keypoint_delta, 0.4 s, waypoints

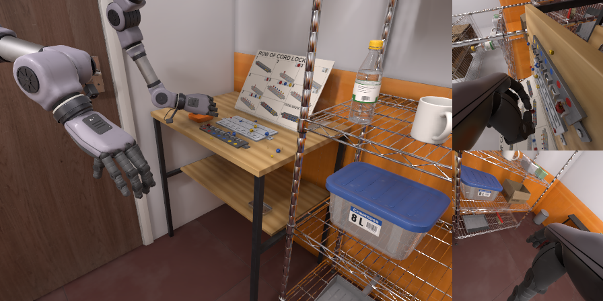R -205 303 478, 0 100 0, 94 0 -35, 96, tips 15 -12 123, 26 105 124, 5 106 125, -16 106 122, -40 102 103. L -52 404 1129, 59 43 68, -79 13 60, 0, tips 16 -37 108, 21 -54 110, 5 -44 67, -12 -41 59, -28 -39 53. Base. Camera 1273, 0 45 89, 100 1 0

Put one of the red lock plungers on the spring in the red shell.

R500500500500501500500500500t500500500i500500500r500500500 L473496512517520471513520467t500496499i500504498m500500500r500500500l500500500 B500500500
